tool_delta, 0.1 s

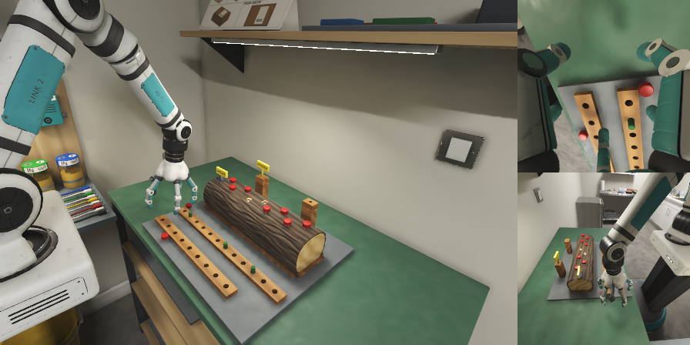R -283 495 795, -17 99 -4, 90 14 -40, 129, tips 0 -73 147, 69 -22 146, 42 59 147, -43 58 146, -69 -22 147. Base. Camera 561, 2 43 90, 100 -4 0

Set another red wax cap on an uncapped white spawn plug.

R500499493499499498487t500508500i493502500m496494500r505494500l507502500
